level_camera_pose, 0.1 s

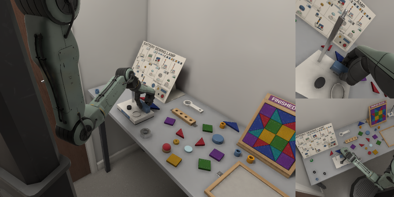R -8 641 922, 1 100 1, 79 -2 61, 21, tips 20 35 148, 31 75 150, 9 75 149, -14 52 67. Base. Camera 704, 1 54 84, 100 -2 0
R498660480501600501579498561021t500500500i500500500m500500500r500500500 B500500500

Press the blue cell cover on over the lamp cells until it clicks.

R498663480501600501579499561006t505542481i497479492m499479490
